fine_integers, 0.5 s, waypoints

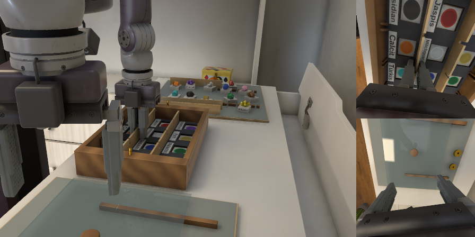R 341 -481 171, 0 0 -100, 96 27 0, 94. L 278 -60 40, 0 0 -100, 100 0 0, 13. Base. Camera 519 -747 361, -19 91 -37, 98 22 2
34149,-48050,17139,18960,25016,36,9400,27795,-6039,3955,-22218,-22196,4,1322,0,0,0

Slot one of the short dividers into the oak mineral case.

34144,-48055,17138,18792,25172,40,9400,27881,-5408,10228,-22257,-22232,120,1322,72,-21,2
